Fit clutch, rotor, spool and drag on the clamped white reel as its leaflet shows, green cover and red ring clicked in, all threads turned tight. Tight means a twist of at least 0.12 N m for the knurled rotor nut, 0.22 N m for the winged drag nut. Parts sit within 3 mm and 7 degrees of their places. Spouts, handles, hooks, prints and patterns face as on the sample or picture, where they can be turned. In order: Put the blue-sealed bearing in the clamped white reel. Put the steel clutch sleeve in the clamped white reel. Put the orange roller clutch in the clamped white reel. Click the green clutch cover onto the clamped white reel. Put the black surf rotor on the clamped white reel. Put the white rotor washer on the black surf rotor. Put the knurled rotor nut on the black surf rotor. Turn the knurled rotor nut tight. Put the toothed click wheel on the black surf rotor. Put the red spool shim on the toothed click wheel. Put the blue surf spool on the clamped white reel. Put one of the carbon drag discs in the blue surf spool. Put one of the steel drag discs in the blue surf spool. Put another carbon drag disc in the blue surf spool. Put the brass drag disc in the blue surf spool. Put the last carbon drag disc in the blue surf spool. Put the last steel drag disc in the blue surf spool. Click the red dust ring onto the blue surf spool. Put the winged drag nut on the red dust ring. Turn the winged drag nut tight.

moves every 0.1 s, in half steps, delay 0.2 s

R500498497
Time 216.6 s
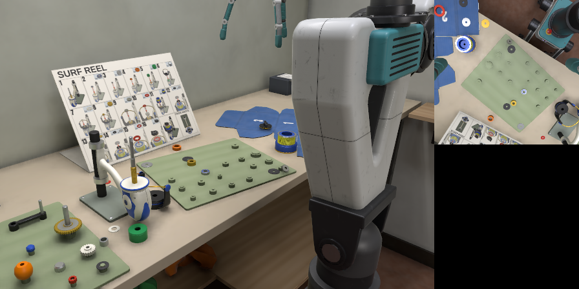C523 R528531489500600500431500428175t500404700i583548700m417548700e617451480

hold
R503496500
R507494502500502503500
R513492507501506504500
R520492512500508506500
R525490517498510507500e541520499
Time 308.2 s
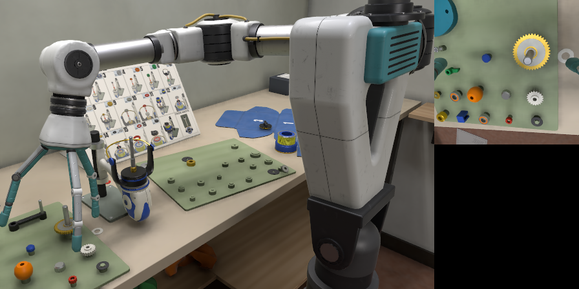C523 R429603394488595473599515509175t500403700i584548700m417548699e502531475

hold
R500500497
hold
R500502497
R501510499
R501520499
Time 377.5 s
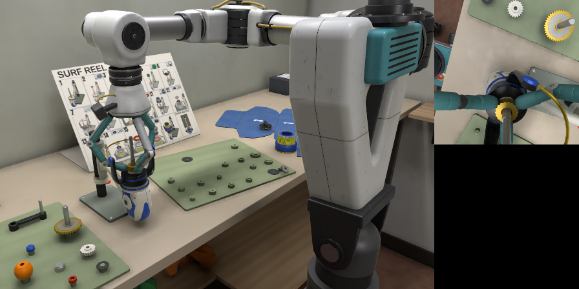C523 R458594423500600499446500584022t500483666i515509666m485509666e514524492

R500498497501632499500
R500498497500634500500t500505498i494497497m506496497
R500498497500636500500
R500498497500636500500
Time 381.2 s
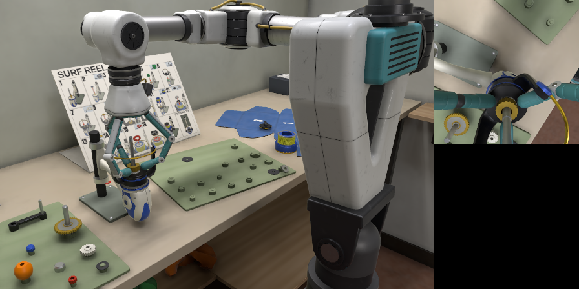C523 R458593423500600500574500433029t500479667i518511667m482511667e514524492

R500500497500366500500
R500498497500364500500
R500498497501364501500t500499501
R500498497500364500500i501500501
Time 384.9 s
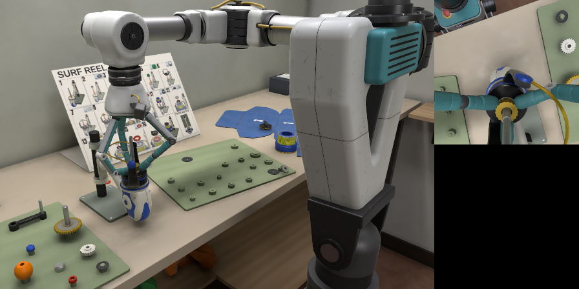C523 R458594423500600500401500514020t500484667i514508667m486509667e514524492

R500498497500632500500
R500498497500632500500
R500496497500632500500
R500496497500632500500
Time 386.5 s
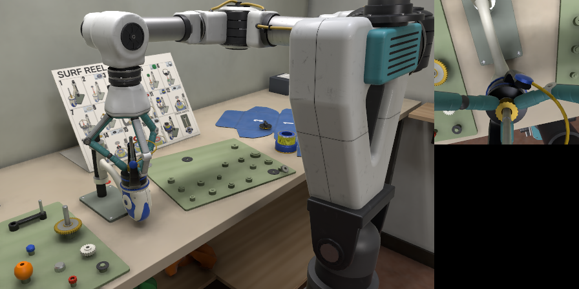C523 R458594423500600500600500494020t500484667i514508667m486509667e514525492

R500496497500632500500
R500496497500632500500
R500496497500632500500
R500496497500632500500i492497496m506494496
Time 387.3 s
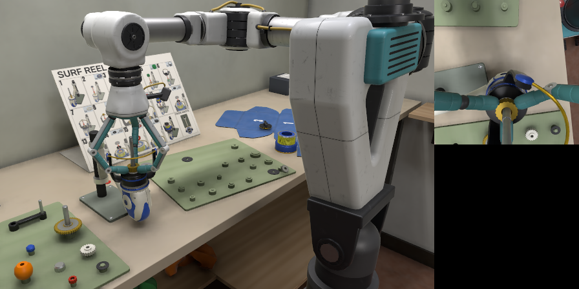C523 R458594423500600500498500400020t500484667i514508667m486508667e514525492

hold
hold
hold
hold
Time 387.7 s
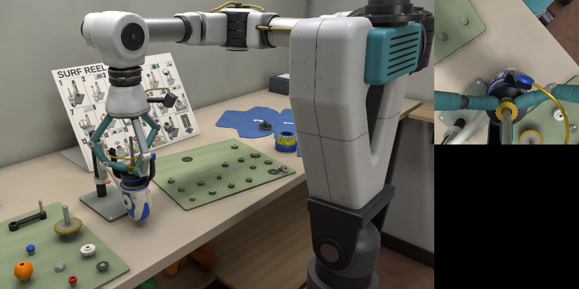C523 R458594423500600500452500412020t500484667i514508667m486508667e514526492

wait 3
R500494497
hold
hold
R501494496500498500500t500503499i496498498m504498498
R501494496500490500500t500500499i499500500m501500500
R500494497500466500500t500499500i501500500m499500500
R500496497500440500500t500499499i501501499m499500499
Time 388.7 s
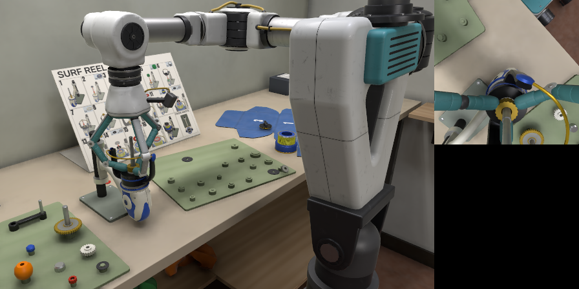C523 R458594423500600500452500412020t500483667i514508667m486508667e514526492

R500496497500408500500t500498499i502501499m498501499
R500498497500386500500t500498500i503501500
R500500497500372500500t500497500m498502500
R501500499500368500500i502501500m498501500
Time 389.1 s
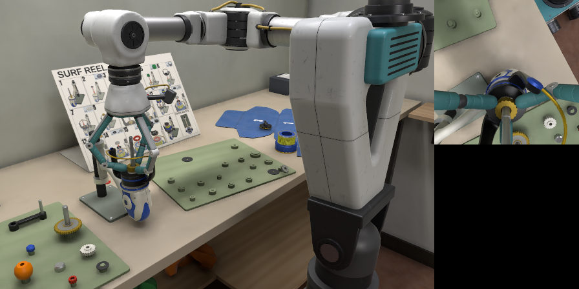C523 R458593423500600500479500402024t500481666i516509667m484509667e514525492

R501500499501366501500t500499500i501501500
R501498499501366501500
R500498497501364501500t500500501
R500498497500366500500
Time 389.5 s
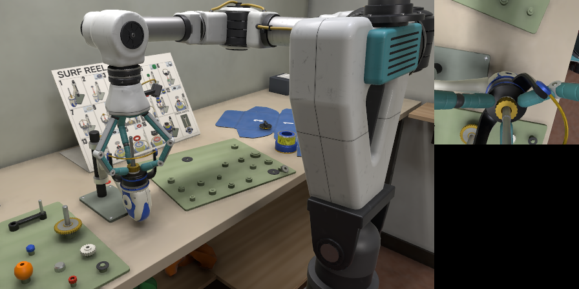C523 R458593423500600500551499414030t500478667i519511667m481510667e514525492

R500498497500366500500
R500498497500366500500m500501500
R500498497500364500500
R500498497500364500500
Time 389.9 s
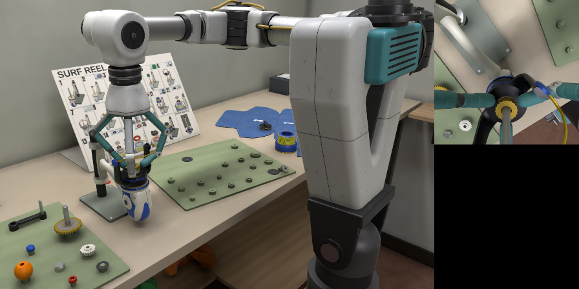C523 R458593423500600500597500475031t500478667i519511667m481510667e514525492

R500500497501364501500
R500498497501366501500
R500498497500366500500
R500498497500366500500
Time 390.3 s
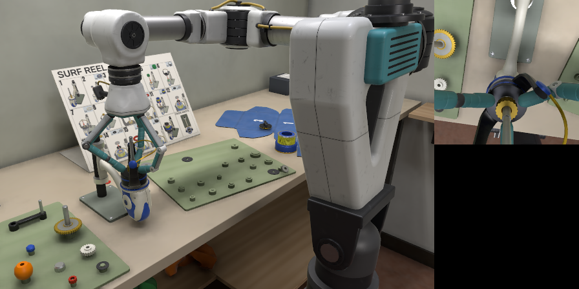C523 R458593423500600500586500551031t500478667i519511667m481511667e514524492

R500500497500366500500
R500500497500364500500
R500498497500364500500
R500498497500364500500
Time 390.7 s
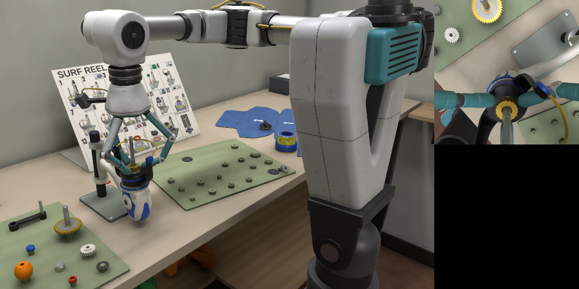C523 R458593423500600500525500597031t500478667i519511667m481511667e514524492

R500498497500366500500
R500498497500366500500
R500498497500366500500
R500498497500366500500
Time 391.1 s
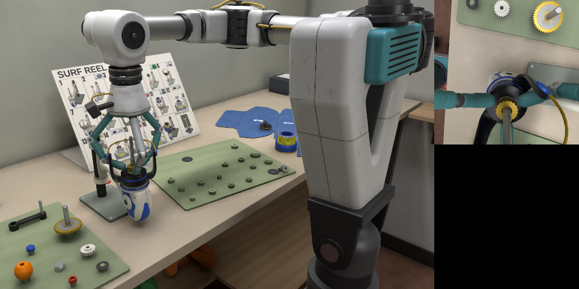C523 R458593423500600500449500586031t500478667i519511667m481511667e514524492

R500498497500366500500
R500498497500364500500
R500498497500364500500
R500498497500372500500
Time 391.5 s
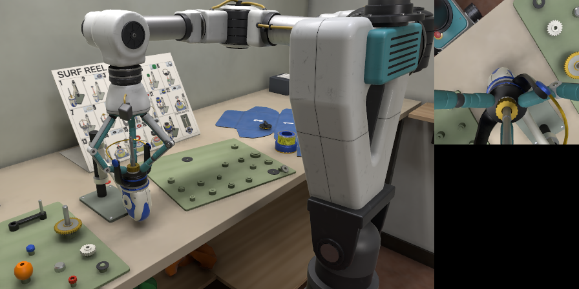C523 R458593423500600499403500526031t500478667i519511667m481511667e514524492

R500498497500408500500
hold
hold
hold
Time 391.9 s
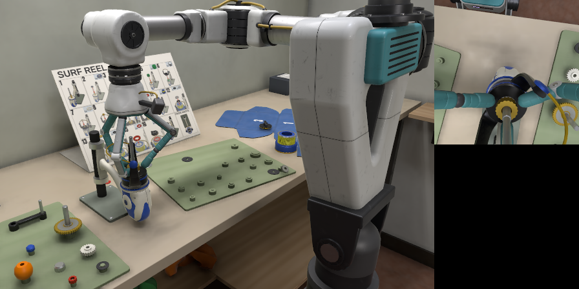C523 R458593423500600499410500455031t500478667i519511667m481511667e514524492

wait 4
R500500497
R500502497
hold
hold
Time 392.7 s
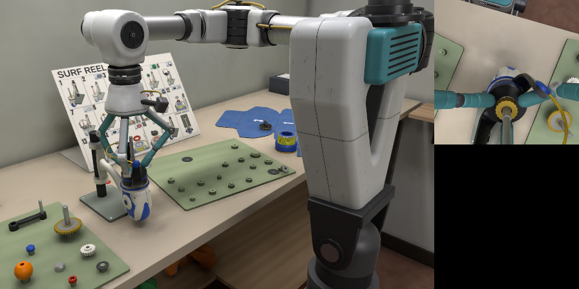C523 R458593423500600499414500449031t500478667i519511667m481511667e514524492

hold
R500498497501502501500t500503500i498499500m502498500
R500498497501504501500t500505500i496497500m504497500
R500498497500512500500t500505500
R501498499500524500500t500505500i496498500m504498500
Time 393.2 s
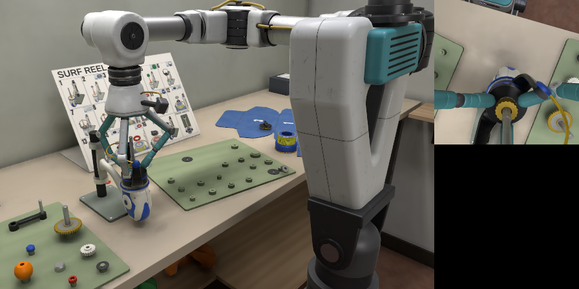C523 R458594423500600499414500449030t500479667i518511667m482511667e514524492

R500498497500550500500t500499500i499500500m501500500
R500498497500576500500t500502498i497499498m503498498
R500498497500602500500t500505497i494497497m505496497
R500498497500618500500t500507496i492496496m507495496
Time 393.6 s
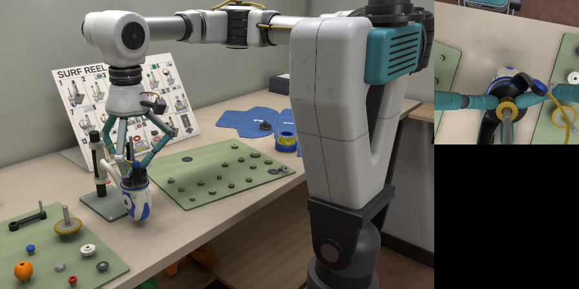C523 R458593423500600499408500461022t500483668i515509668m485509668e514524492

R500498497500628500500
R500498497500630500500
R500498497500632500500
R500498497500632500500m506495496
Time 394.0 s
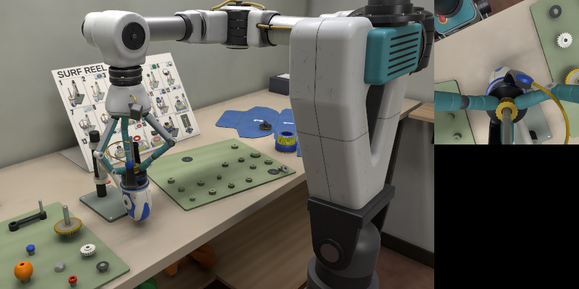C523 R458594423500600500403500523020t500484667i514508667m486509667e514524492

R500498497500632500500
R501498499500632500500
R501498499500632500500
R501498499500632500500
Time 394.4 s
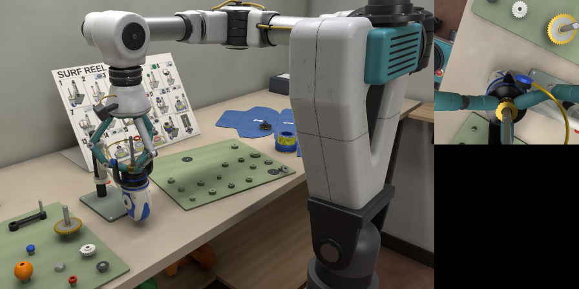C523 R458594423500600500446500584020t500484667i514508667m486509667e514525492

R500496497500632500500
R500496497500632500500
R500498497500632500500
R500498497500632500500
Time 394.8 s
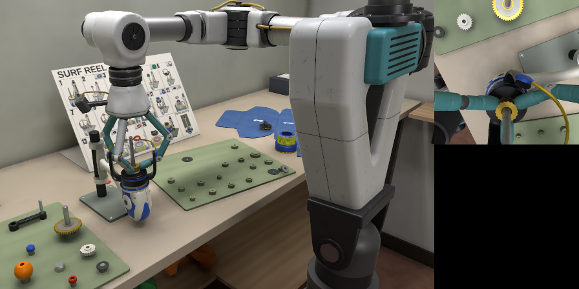C523 R458594423500600500519500598020t500484667i514508667m486508667e514525492

R501498496500632500500
R501496496500632500500
R500496497500632500500
R500496497500632500500
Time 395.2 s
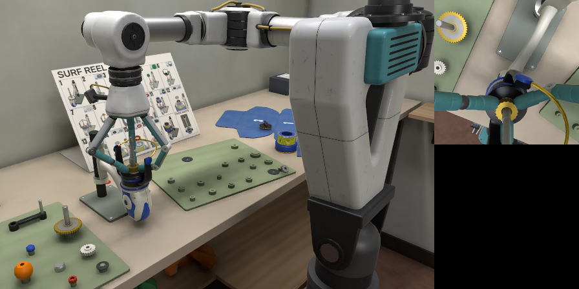C523 R458594423500600500582500558020t500484667i514508667m486509667e514525492

R500496497500632500500
R500496497501632499500
R500498497501632499500
R500498497501632499500
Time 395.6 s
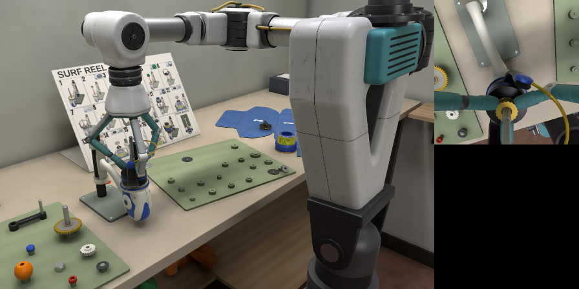C523 R458594423500600500599500485020t500484667i514508667m486509667e514526492

R500496497500632500500
R500496497500632500500t500505498i493497496m505494497
R500496497500632500500
R500496497500632500500
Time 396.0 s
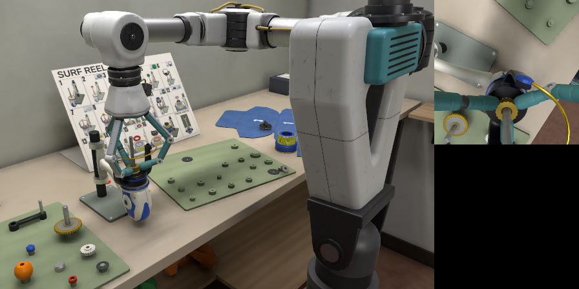C523 R458594423500600500561500421020t500484667i514508667m486509667e514526492

R500498497500632500500e501496501
R500498497500624500500
R500496497500590500500
hold
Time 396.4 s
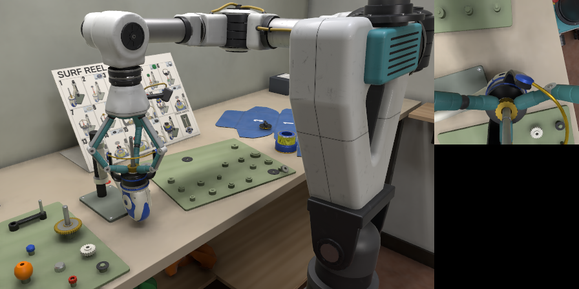C523 R458594423500600500489500401020t500484667i514508667m486508667e514526492

hold
hold
hold
hold
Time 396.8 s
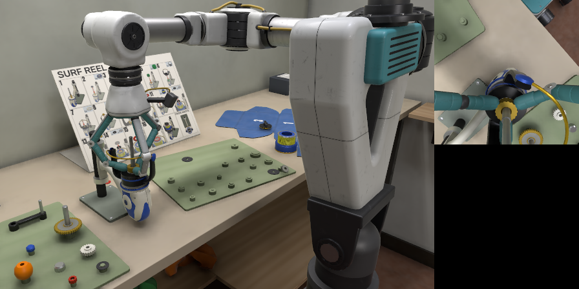C523 R458594423500600500452500412020t500484667i514508667m485508667e514526492

hold
hold
hold
hold
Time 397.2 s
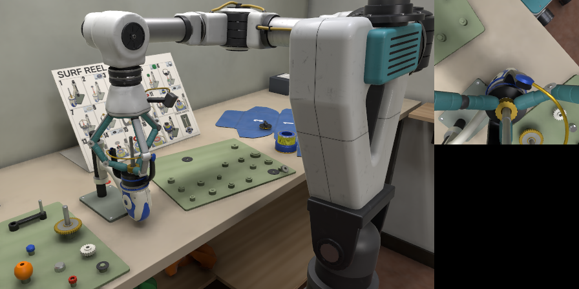C523 R458594423500600499452500412020t500484667i514508667m485508667e514526492

R500494497501498499500t500503499i497498498m503498498
R500494497501490499500t500499500i499500500m501500500
R500496497500466500500i501500500m499500500
R501496499500440500500t500499500i501501500m499501500
R501498499500408500500t500498499i502501499m498501499
R500498497500386500500t500497499i502501499m498502499
